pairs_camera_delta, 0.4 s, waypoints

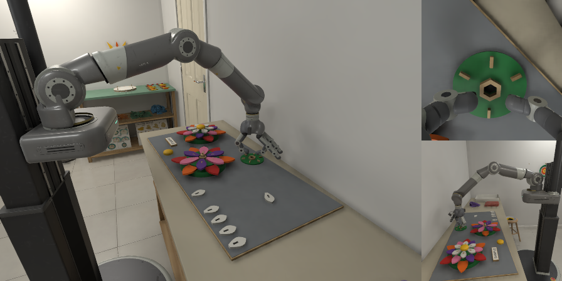R 202 63 1156, 7 92 38, 92 9 -38, 33, tips 0 -29 158, 30 125 157, 0 27 160, -30 125 157. Base. Camera 563, -3 -92 -39

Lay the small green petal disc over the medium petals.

position x=+0 y=+16 z=+7 rotation rx=+0.2 ry=+0.0 rz=+0.0 grip=+1 thumb thumb_x=+0 thumb_y=+0 thumb_z=+0 index index_x=+0 index_y=+0 index_z=+0 middle middle_x=+0 middle_y=+1 middle_z=+0 | base forward=+0 left=+0 turn_left=+0.0
